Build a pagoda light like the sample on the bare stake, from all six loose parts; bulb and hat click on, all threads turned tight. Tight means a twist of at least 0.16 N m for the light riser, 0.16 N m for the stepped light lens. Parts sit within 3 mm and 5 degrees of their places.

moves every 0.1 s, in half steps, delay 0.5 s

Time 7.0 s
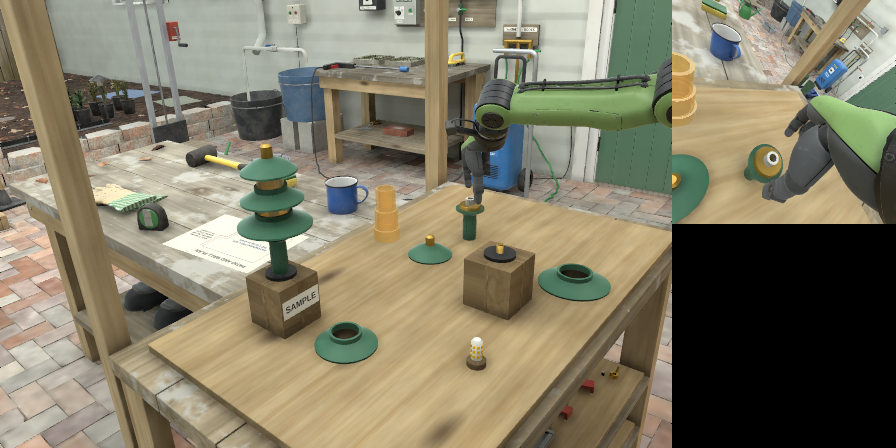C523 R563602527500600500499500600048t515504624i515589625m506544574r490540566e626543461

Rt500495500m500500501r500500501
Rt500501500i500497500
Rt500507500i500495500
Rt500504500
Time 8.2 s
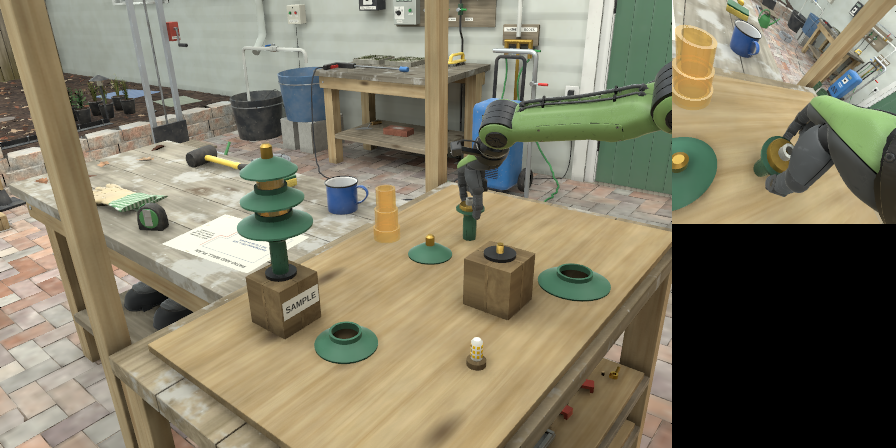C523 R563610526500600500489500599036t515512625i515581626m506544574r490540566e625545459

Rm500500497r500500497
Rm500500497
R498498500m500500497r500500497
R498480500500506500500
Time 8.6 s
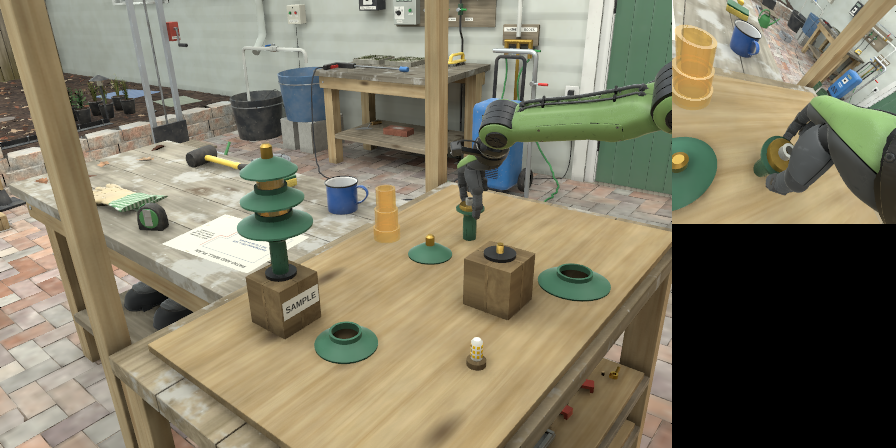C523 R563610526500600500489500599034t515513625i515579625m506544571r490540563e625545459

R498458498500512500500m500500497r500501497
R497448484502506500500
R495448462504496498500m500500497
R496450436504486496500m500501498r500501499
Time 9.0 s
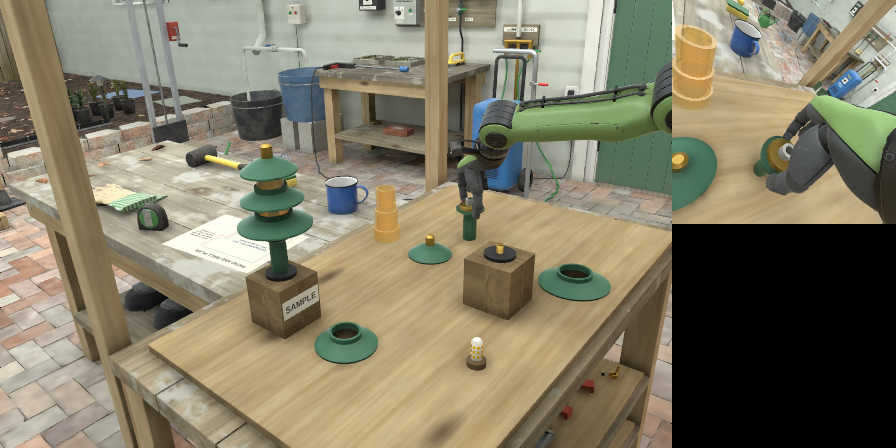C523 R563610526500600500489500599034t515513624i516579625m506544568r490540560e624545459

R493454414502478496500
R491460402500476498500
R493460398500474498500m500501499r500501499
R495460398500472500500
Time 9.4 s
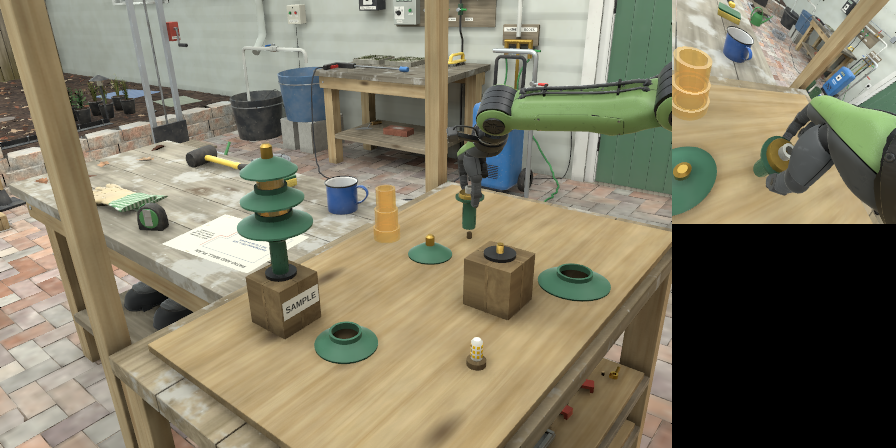C523 R562599521501600502491498600034t515513624i516579625m506544564r490541557e628545460

R495462398498472500500
R497462396498472500500
R499462396498470500500
R501470398496468500500
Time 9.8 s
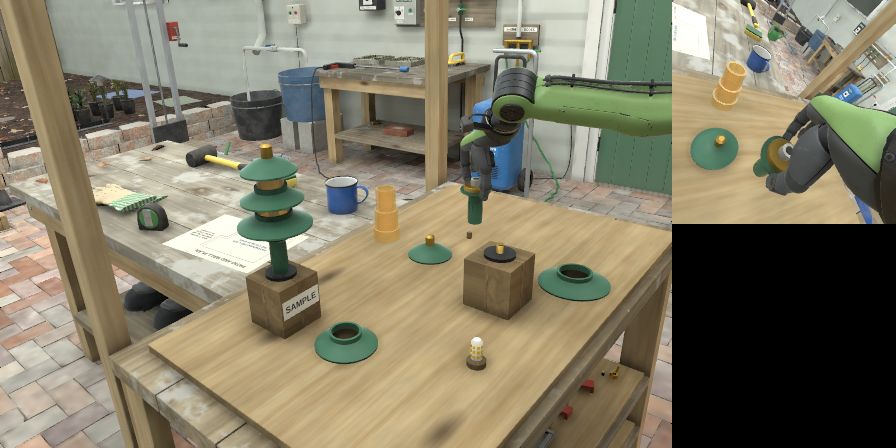C523 R561591503502600504475497597034t515513624i516579625m506545563r490542556e637549456

R501478402496468500500
R503490420494474500500
R502502442494482500500
R499506466
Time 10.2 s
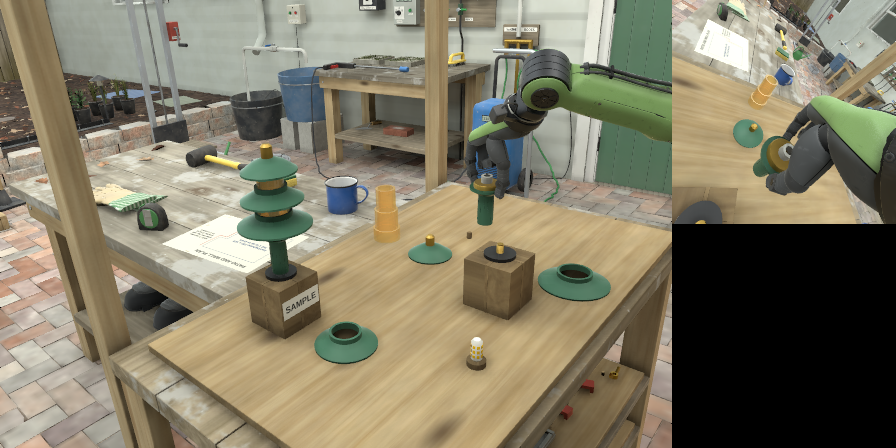C523 R560581479501600503452497588035t515513624i516579625m506545563r490543556e643553450

hold
hold
R498500500500500500500
hold
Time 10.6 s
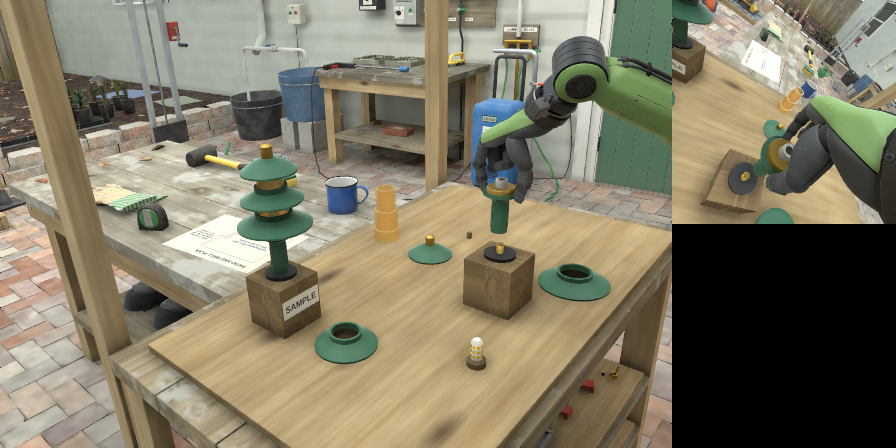C523 R561580464500600501438500579035t515513624i516579625m506545563r490543556e645557441

R498502498500498500500
R498506498
R498508498500496500500
R498508500
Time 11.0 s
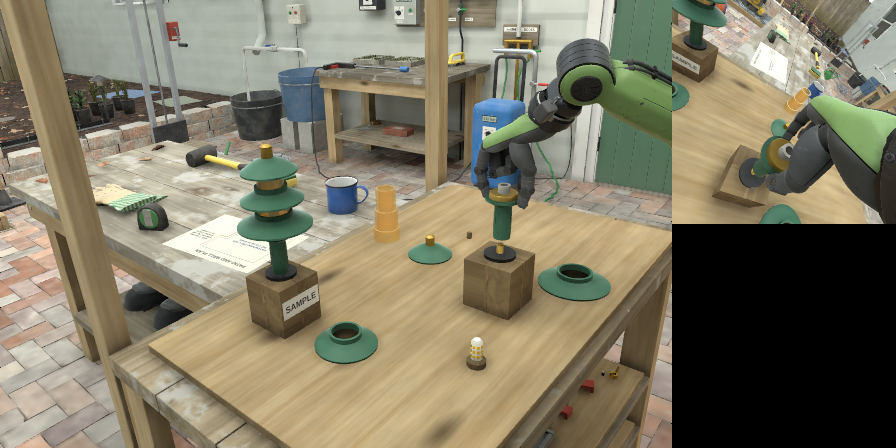C523 R561580463500600500438500579035t515513624i516579625m506545563r490543556e645558440

R500508500500498500500
R500510500500498500500
R500510498
R500508498500498500500
R500508500
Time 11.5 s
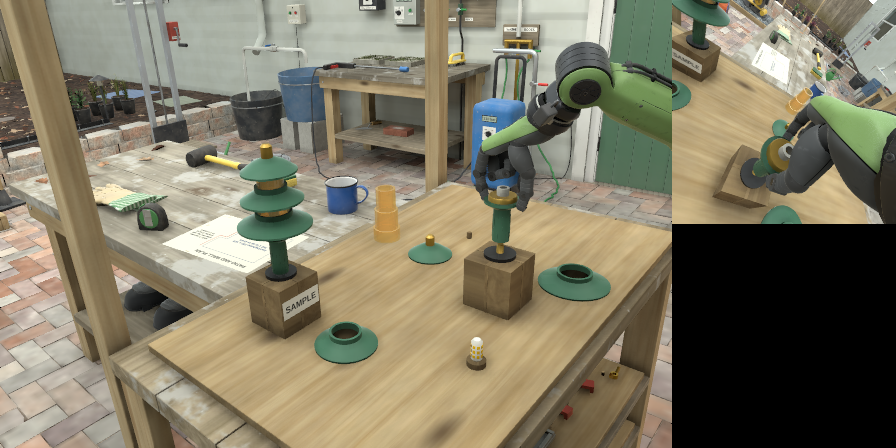C523 R560582463500600500436500577035t515513624i516579625m506545563r490543556e646558439

R500510500500498500500
R500510498
R500508498500498500500
R500500500500500500500
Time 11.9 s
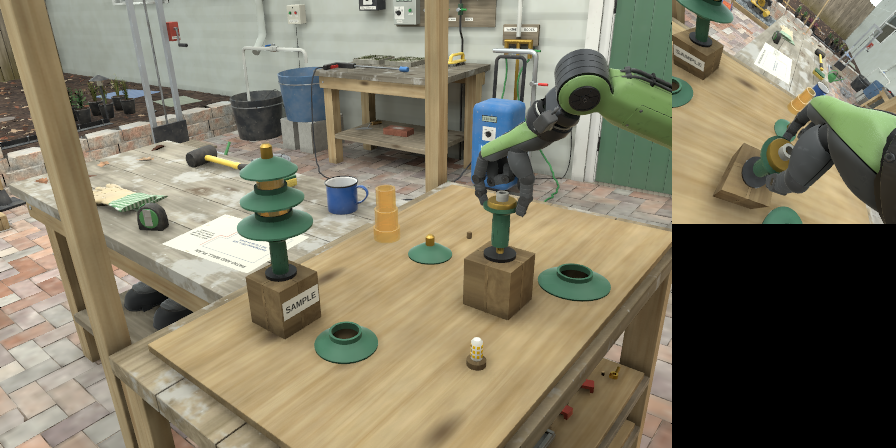C523 R560584463500600500435500576035t515513624i516579625m506545563r490543556e647559439

Rt502518498
hold
hold
R500500500
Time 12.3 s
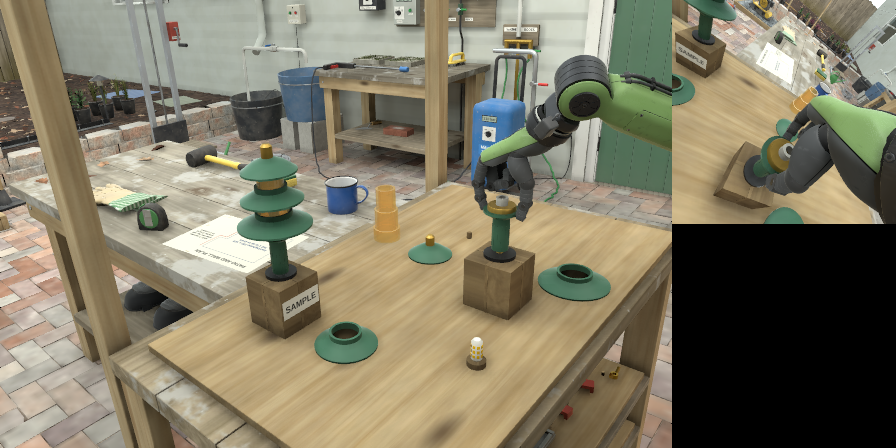C523 R560585463500600500434500575034t515513624i515579625m506545563r490543556e647559438

hold
Rt501514498i501487498
Rt500505500i500495500m500500501r500500501
Rt500496500i500504500m500500502r500499502
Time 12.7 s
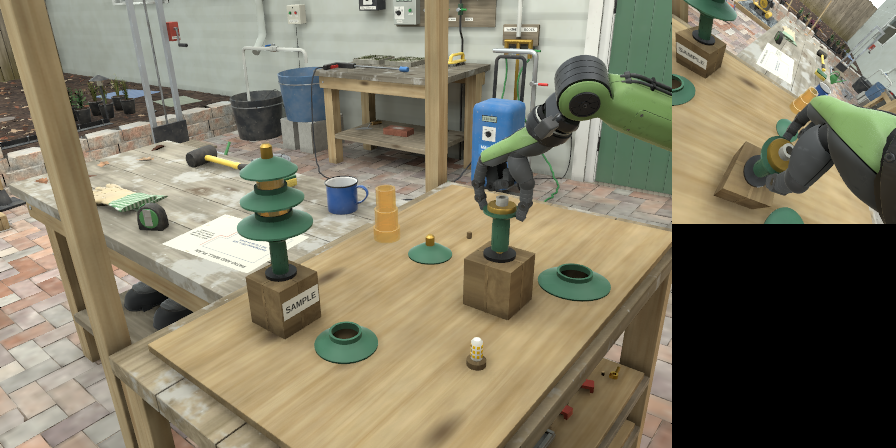C523 R560585463500600500435500576035t515513624i516579625m506545563r490543556e647559438

Rt497496500i503504500m500500503r500499503
Rt490498500i511502500m500500503
Rt482503500i518497500r500500502
Rt479508499i520492500m500500502
Rt486510499i514491500r500500502
Rt496511500i504490499
Rt505514502i495487499m500500501
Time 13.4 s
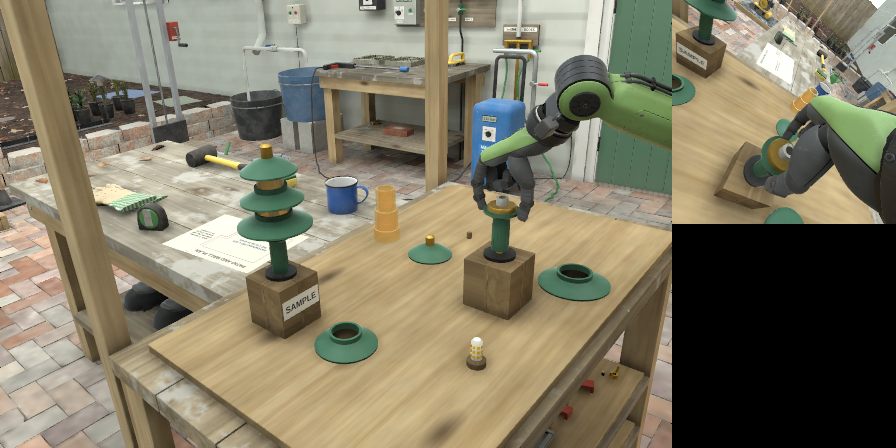C523 R560585463500600500435500576040t512509624i519583625m506545565r490542558e647559438

Rt508514501i492486498
Rt511510502i493489499
Rt511510501i493490498m500500501r500500501
hold
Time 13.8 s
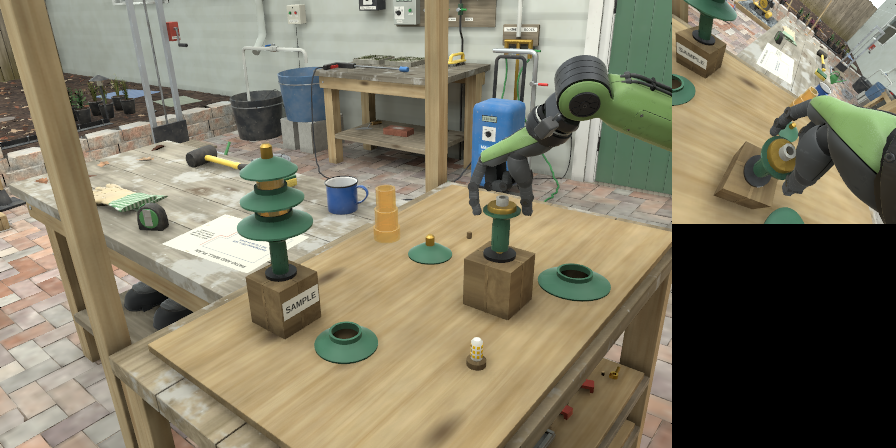C523 R560585463500600500435500576025t493519624i538573625m506545567r490542561e647559438

Rt510510501i492490498
Rt510510500
Rt511510500i492490498
Ri493490498
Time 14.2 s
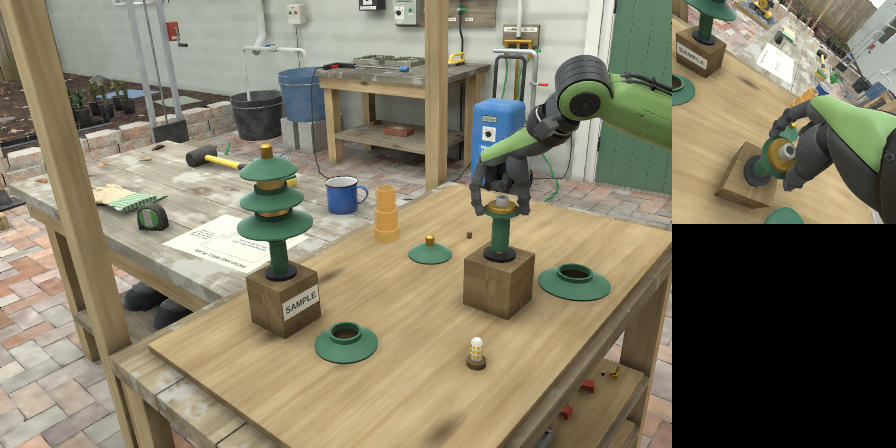C523 R560585463500600500435500576025t495519625i537572625m506545568r490542561e647559438

Rt510511500i493490498
Rt509512500
Rt504512499i496490498
Rt500505500i500497499
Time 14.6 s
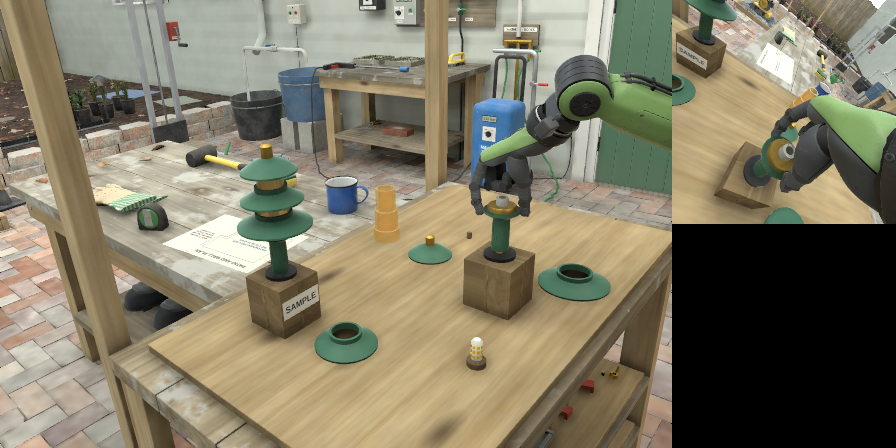C523 R560585463500600500434500576028t498517625i533574626m506545569r490542562e647559438

Rt497498500i503503500
Rt498496500i501504500
Rt503495500i496505500
Rt510495500i490505500m500500501
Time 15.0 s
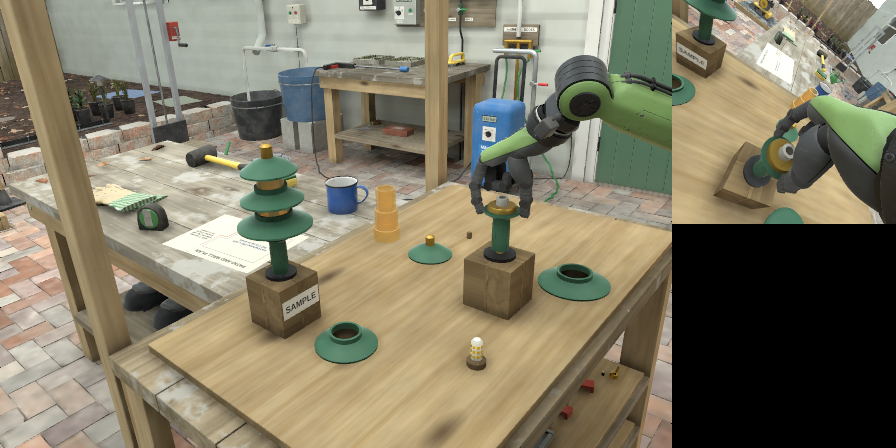C523 R560585463500600500434500576030t501515625i530576626m506545569r490542562e647559438

Rt515496500i486504500
Rt499500500i501500500m500500499
Rt500501500i499501500m500499501r500500501
Rt505500500i495501500m500499504r500498504
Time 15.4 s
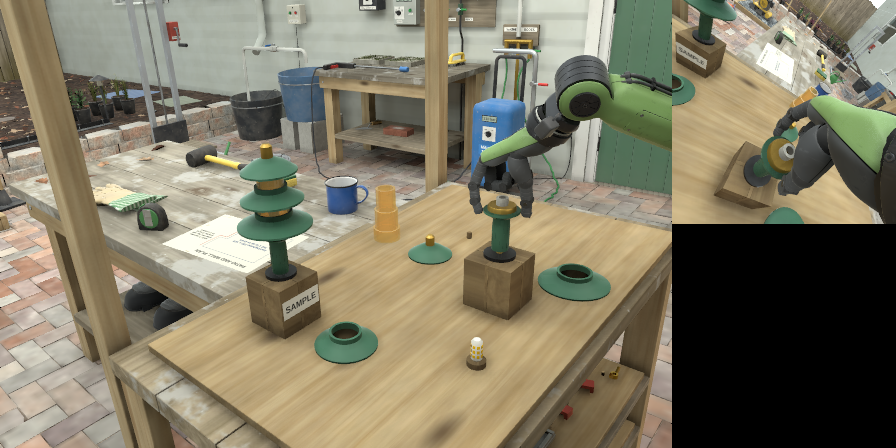C523 R560585463500600500435500576037t500511625i530581625m506545569r490542562e647559438

Ri490502500
Rm500499504r500499503
R494500500t503496500i498504500
R484502501500498500500
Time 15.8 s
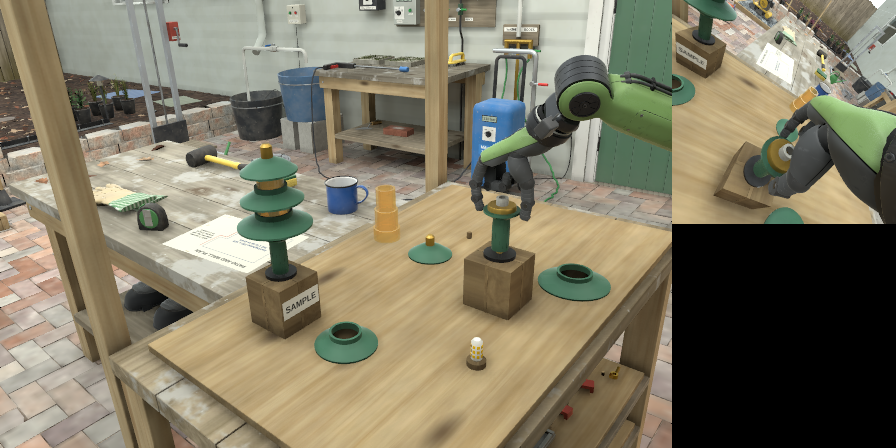C523 R560585463500600500435500576039t505510625i525583626m506545569r490542562e647559439

R472502501500494500500t500494500i500506500
R460504501500492500500
R454504509500494500500t500494499i500505499
R451504522i500504500
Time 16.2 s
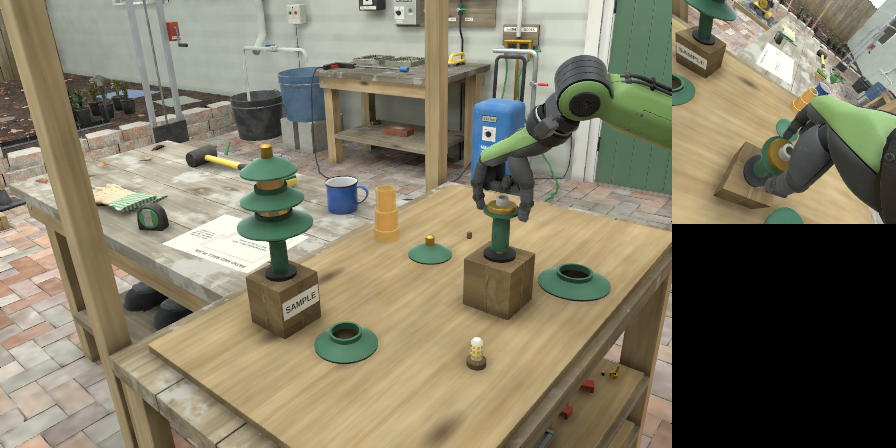C523 R560585463500600500435500576041t515508625i515585626m506544574r490540566e647559438

R459504539500506500500t500498500i500505500
R472504551500512500500t497501501
R492502556500518500500t494502501
R514502554502522500500t491505501
